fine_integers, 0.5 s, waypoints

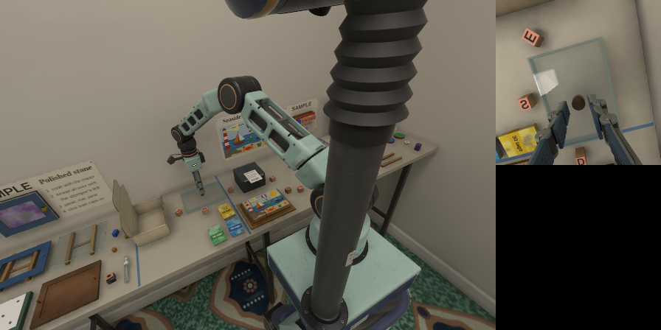R 605 227 870, 0 0 -100, 100 -2 0, 33. Base. Camera -217 312 1519, 76 -30 -58, -44 -89 -11
60503,22720,86991,-22451,-21975,48,3293,0,0,0

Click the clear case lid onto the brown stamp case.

60496,22654,84618,-22458,-21982,20,3292,-1,12,0
